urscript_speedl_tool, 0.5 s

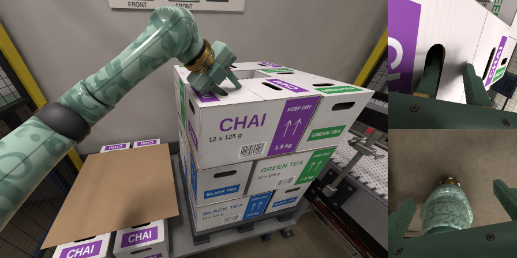R 449 248 -157, -1 100 0, 54 0 -84, 110. L 104 136 402, 68 65 33, 64 -75 15, 32. Base. Head 17 33. Camera 837, 0 55 83, 100 0 0

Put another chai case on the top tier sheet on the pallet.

speedl(in_tool([0.000, 0.000, 0.000, 0.00, 0.00, 0.00]), a=5) # right
rq_move(0) # right
speedl(in_tool([-0.002, -0.015, 0.012, 0.00, 0.00, 0.00]), a=5) # left
rq_move(188) # left
set_base([0.000, 0.000, 0.000])
set_head([0.00, 0.00])
